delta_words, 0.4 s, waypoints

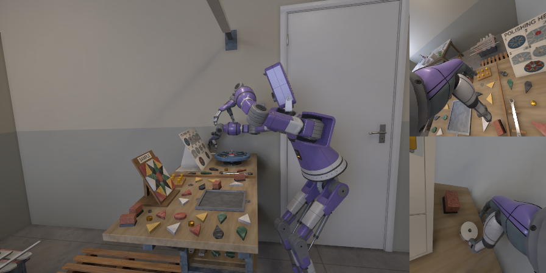R 50 430 2106, 0 100 0, -56 0 83, 42, tips 15 8 118, 15 86 120, 6 44 74, -10 41 66. L 117 137 1465, 0 100 0, 99 0 15, 96, tips 15 12 123, 21 -106 124, 4 -106 125, -13 -107 122. Base. Camera 480, -1 15 99, 100 5 0

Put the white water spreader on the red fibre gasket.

R down 38 tipaway 0 close 1t500500500i500500500m500500500r500500500 L right 0
